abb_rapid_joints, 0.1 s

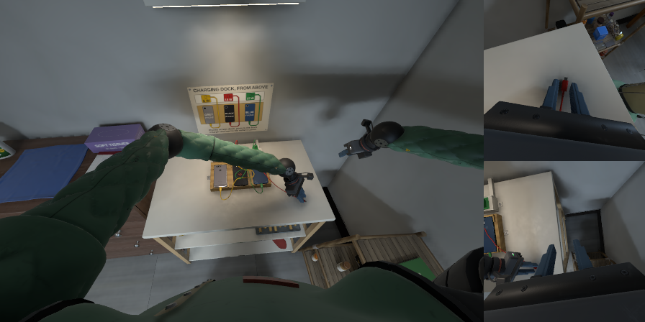R joints 74 89 -96 123 -120 51 40, 610 -531 1027, 41 3 -91, 8 -100 0, 34. L joints 70 -1 -114 84 -79 38 -52, 519 -356 821, -34 -48 -81, -81 58 0, 22. Torso joints 856. Base. Head -6 50. Camera 140 -17 1610, 63 -6 -77, -10 -99 0
T_ROB_R: MoveAbsJ [73.8,88.9,-96.3,123.4,-120.0,51.5,40.3], vmax, fine, tool0;
T_ROB_R: g_MoveTo 34.0;
T_ROB_L: MoveAbsJ [70.2,-0.6,-113.6,84.4,-79.3,38.0,-51.7], vmax, fine, tool0;
T_ROB_L: g_MoveTo 21.9;
Set_torso [856.4];
Set_base [0.0,0.0,0.0];
Set_head [-6.0,50.0];

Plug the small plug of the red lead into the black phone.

T_ROB_L: MoveAbsJ [70.1,-0.7,-113.8,84.3,-79.5,37.8,-51.6], vmax, fine, tool0;
